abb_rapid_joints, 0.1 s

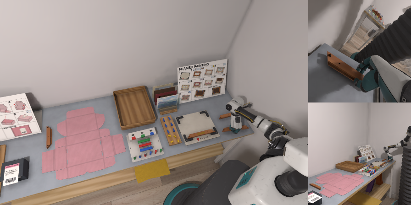R joints -6 50 78 65 -105 -153, 202 -527 34, 6 -5 -100, -80 59 -8, 19, tips 15 31 123, 23 65 125, 6 65 125, -10 40 62, -21 39 56. Torso joints 451. Base. Camera 239 412 1292, 35 -46 -82, -74 -67 6
MoveAbsJ [-6.3,49.6,77.7,65.4,-105.0,-152.8], vmax, fine, tool0;
g_MoveTo 19.0;
Set_thumb [15.1,30.7,123.3];
Set_index [23.2,64.8,125.4];
Set_middle [5.7,64.6,124.6];
Set_ring [-9.7,39.9,62.2];
Set_little [-20.9,39.4,56.3];
Set_torso [450.9];
Set_base [0.0,0.0,0.0];

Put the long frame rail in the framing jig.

MoveAbsJ [-7.1,55.2,80.9,77.6,-102.6,-138.9], vmax, fine, tool0;
g_MoveTo 4.4;
Set_thumb [16.9,47.0,117.8];
Set_index [21.9,55.5,122.9];
Set_middle [5.5,55.8,121.7];
Set_ring [-9.7,39.9,59.2];
Set_little [-20.9,39.4,54.3];
